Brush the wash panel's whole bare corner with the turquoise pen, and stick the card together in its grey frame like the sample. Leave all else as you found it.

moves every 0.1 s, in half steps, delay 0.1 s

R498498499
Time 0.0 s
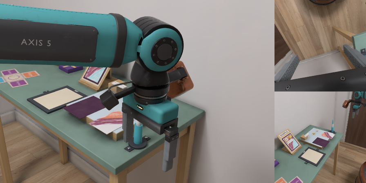C525 R508593373500600500435500576110

E490507
E467526
E433552
E400578
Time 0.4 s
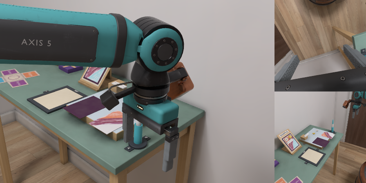C525 R508593373500600500435500576110

E376596
E369602
E378595
E404575
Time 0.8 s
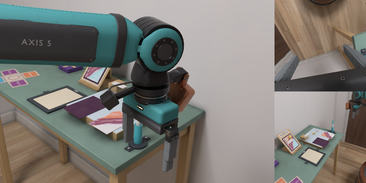C525 R508593373500600500435500576110

E440547
hold
hold
hold
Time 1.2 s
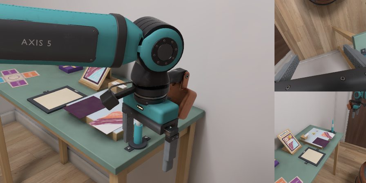C525 R508593373500600500435500576110

hold
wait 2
R495498512501500498460
R494500526504498495460
R490504552506496492460
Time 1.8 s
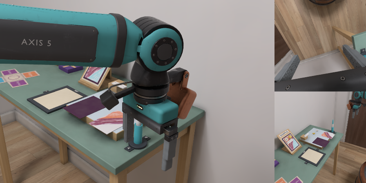C525 R508593374500600500435500576096

R486506575510496488465
R480510602515494486500
R478510619517492483500
R476512629519492482500
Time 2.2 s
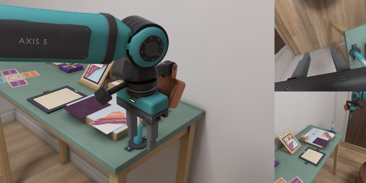C525 R506595388507600507433500574050

R476512633519492482500
R475512634521492481500
R477510630518492481500
R479508620518492482500
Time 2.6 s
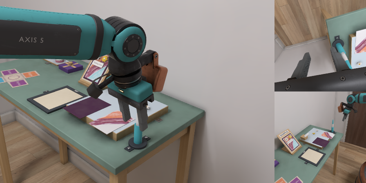C525 R502598411517597518429500571050

R482508604516494485500
R486506577514496489500
R488502552510496493500
R493498525
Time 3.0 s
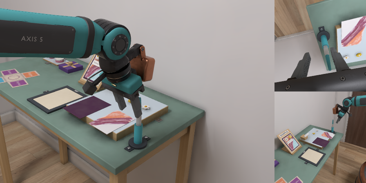C525 R499600428525593526427500568050

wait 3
R499498499
hold
hold
R497496497
hold
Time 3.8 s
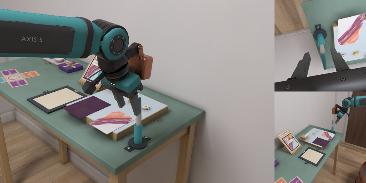C525 R498600431525593528426500567050

hold
hold
hold
R504508504500500500486
R509520513
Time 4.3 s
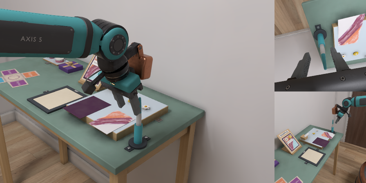C525 R498599431525593528426500567050

R521542527500502500500
R529558538
R531562540
R526554534
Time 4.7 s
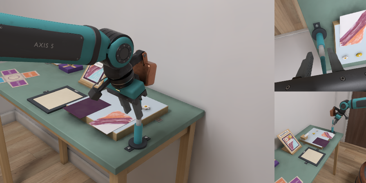C525 R502607436525593528427500568036

R519540523
R515528516
R509516510
hold
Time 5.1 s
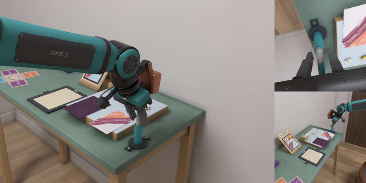C525 R506615440525593528427500568036

hold
R499498499500500500464
hold
R499498499
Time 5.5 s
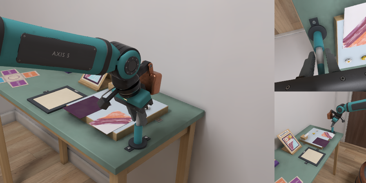C525 R506615441525593528427500568017

hold
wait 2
R499486499
R499470499
R499442499
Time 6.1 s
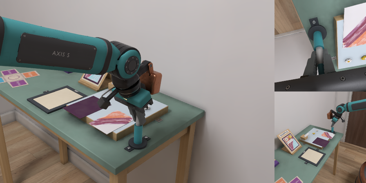C525 R506614441525593528427500568015

R499422499
R497416500
R493428501500498500500
R479452506500490500500
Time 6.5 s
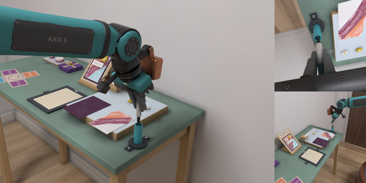C525 R506602441525593528427500568015

R463474513500482500500
R442496519500470500500
R427506525500464500500
R418510527500458500500
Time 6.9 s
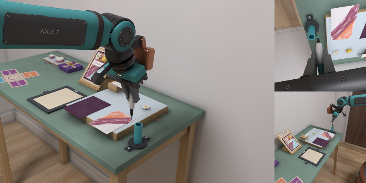C525 R499598443522593530419500558015

R413510529500458500500
R413512530501456502500
R412514530501456502500
R415514529503456501500
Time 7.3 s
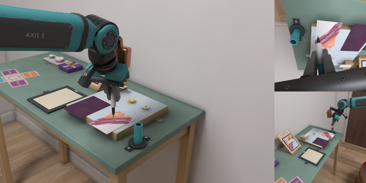C525 R484601449514593535406501535015

R418518525503458501500
R437526519500462500500
R456532513500468502500
R477532507500476502500
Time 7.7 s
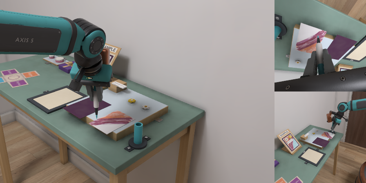C525 R471605453505593537401501511015

R490524503500484502500
R498512498500492500500
hold
R500500498
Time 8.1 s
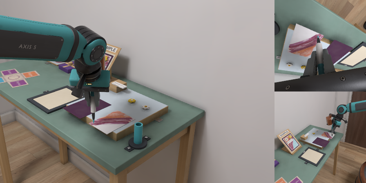C525 R469609454500593538400500501015

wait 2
R498502498
R498504498
R498508496
R498508496
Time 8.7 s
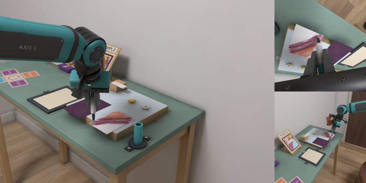C525 R469610454500593538400500501015

hold
hold
hold
R502502496
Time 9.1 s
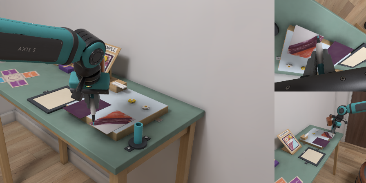C525 R469611454501592538400500501015

R520502480
R541502459
R559502443
R561502441
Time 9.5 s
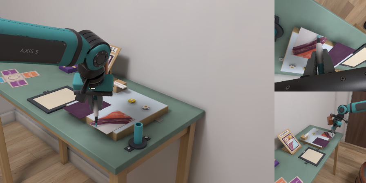C525 R473611450500592539400499501015

R545502455
R530502476
R530502508
R542502535
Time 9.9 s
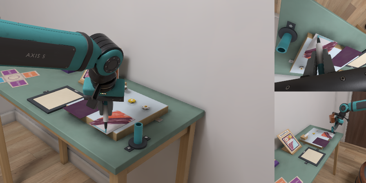C525 R480611443500592538400499501015

R553502555
R555502561
R551502557
R545502547
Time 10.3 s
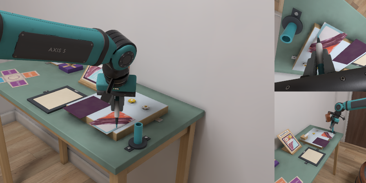C525 R489611452499593537400499501015

R528502530
R508500512
R478500496
R450500491
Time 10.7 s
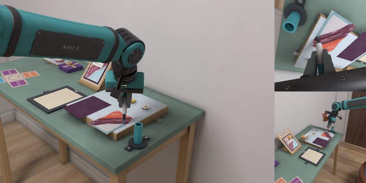C525 R494611457500593537400500501015

R424500493
R416502499
R414502495
R418502487
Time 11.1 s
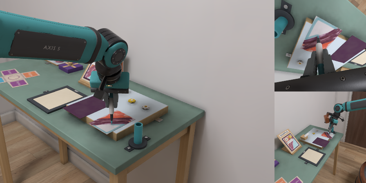C525 R482611456501593538400501502015

R426502483
R446502485
R490502490
R534502493
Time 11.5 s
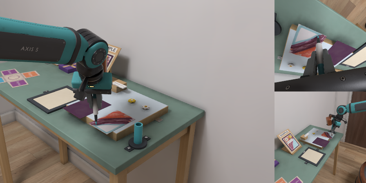C525 R470611454501592538400501501015

R566502501
R580502509
R584502509
R580502503
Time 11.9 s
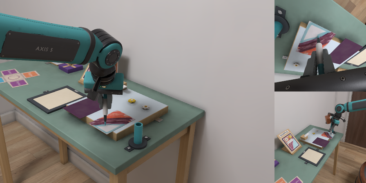C525 R480611454499593538400498501015

R564502501
R542502502
R508500492
R476500482
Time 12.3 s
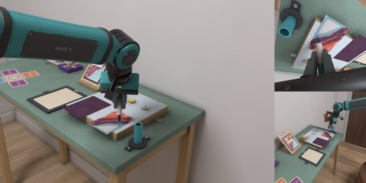C525 R490611455499593538400499501015

R446500481
R428500489
R424502495
R426502495
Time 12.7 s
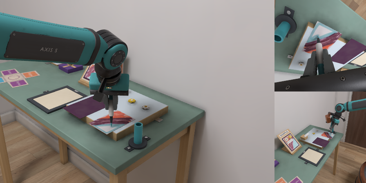C525 R482611452501593538400501502015

R438502495
R454502497
R492502492
R526502484
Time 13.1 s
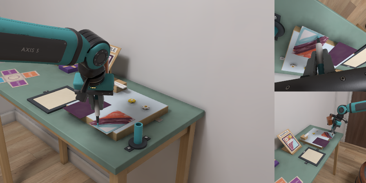C525 R472611452502593538400501502015

R556502489
R574502499
R576502509
R570502509
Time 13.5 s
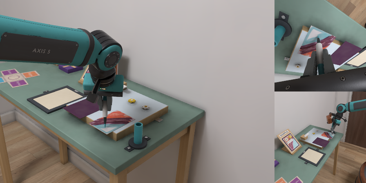C525 R482611451499593538400498501015

R544502502
R520500492
R484500484
R458500482
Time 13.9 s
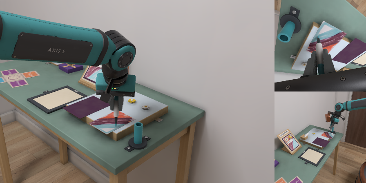C525 R487611451500592538400499501015

R436500485
R432500493
R444502497
R464502499
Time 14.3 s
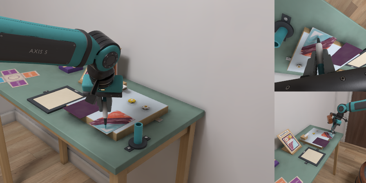C525 R477611449501593538400501502015

R500502490
R530502484
R554502491
R562502505
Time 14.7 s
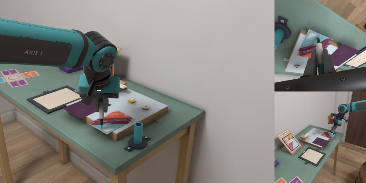C525 R477611448500592538400499501015

R548502509
R526502502
R492500486
R466500478
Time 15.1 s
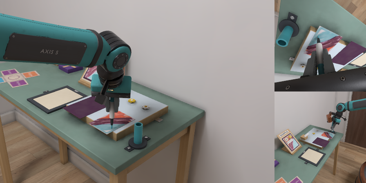C525 R484611449499593538400499501015

R454500481
R460500491
R492502492
R520502490
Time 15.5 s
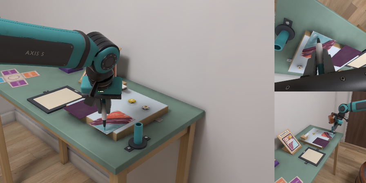C525 R478611446501593538400501502015

R534502492
R534500498
R510500492
R490500480
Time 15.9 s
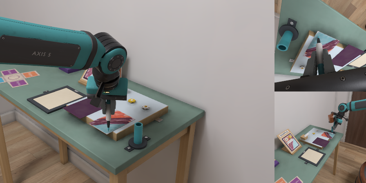C525 R482611445499593538400499501015

R484500478
R488502484
hold
hold
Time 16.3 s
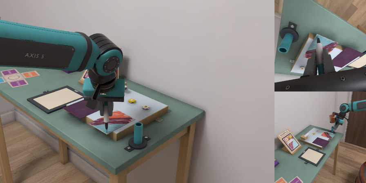C525 R480611443501592538400500502015

R500490498500502500500
R500480498498504500500
R502464498500512500500
R504454498500520500500
R510450498500530500500
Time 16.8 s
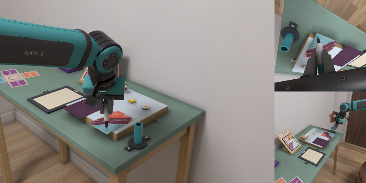C525 R481608443502593538400500504015

R520450496500536500500
R536458496500540500500
R548468495500542500500
R561480495500542500500
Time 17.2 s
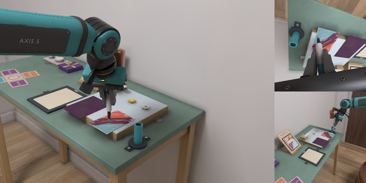C525 R485599442510593536404500527015

R570488494500542500500
R576492491499542498500
R575494491501540497500
R562498493501536497500
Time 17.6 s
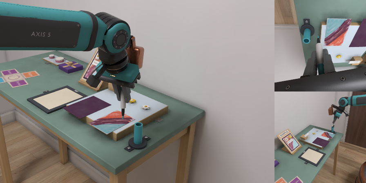C525 R496597442518593533413499548015

R548502493502532499500
R530504493499524498500
R516506495500516500500
hold
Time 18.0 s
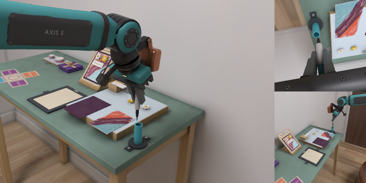C525 R505598440524593529424500565015

R500502500500504500500
hold
hold
hold
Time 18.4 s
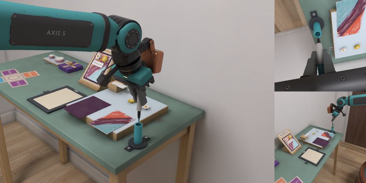C525 R506599441526593528427500568015

R499504499
R499514499
R499526499
R500536497
